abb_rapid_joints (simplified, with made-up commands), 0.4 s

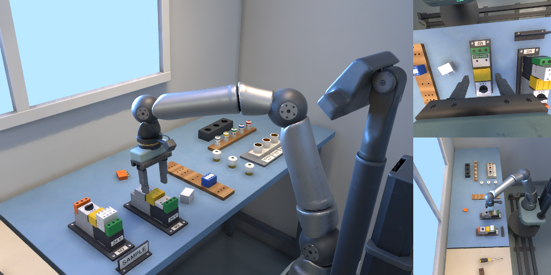R joints 6 18 40 87 -9 84 34, 467 208 113, -9 0 -100, 0 100 0, 60. Torso joints 311. Base. Camera -223 817 698, 57 -70 -43, -76 -64 2
MoveAbsJ [6.4,17.8,40.4,86.8,-8.6,83.9,34.1], v10, fine, tool0;
g_MoveTo 60.4;
Set_torso [310.7];
Set_base [0.0,0.0,0.0];

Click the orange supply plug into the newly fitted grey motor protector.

MoveAbsJ [5.2,17.6,40.1,79.0,-8.3,91.7,33.9], v150, fine, tool0;
